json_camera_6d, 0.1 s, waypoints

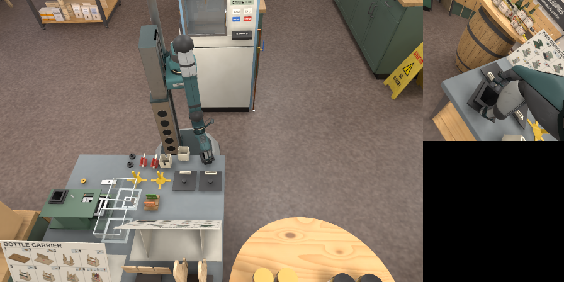R -28 76 1566, 5 66 75, 25 72 -65, 53, tips 15 13 124, 24 81 125, 7 82 125. Base. Camera 2067, -5 -64 -76
{"arm": {"position": [-0.028, 0.076, 1.566], "rotation": [0.967, -0.222, 0.125, 0.250, 0.722, -0.645], "gripper": 0.053, "thumb": [0.015, 0.013, 0.124], "index": [0.024, 0.081, 0.125], "middle": [0.007, 0.082, 0.125]}, "base": [0.000, 0.000, 0.000]}

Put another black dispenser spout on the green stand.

{"arm": {"position": [-0.030, 0.069, 1.545], "rotation": [0.968, -0.221, 0.120, 0.245, 0.724, -0.645], "gripper": 0.039, "thumb": [0.017, 0.034, 0.121], "index": [0.023, 0.069, 0.124], "middle": [0.006, 0.073, 0.123]}, "base": [0.000, 0.000, 0.000]}
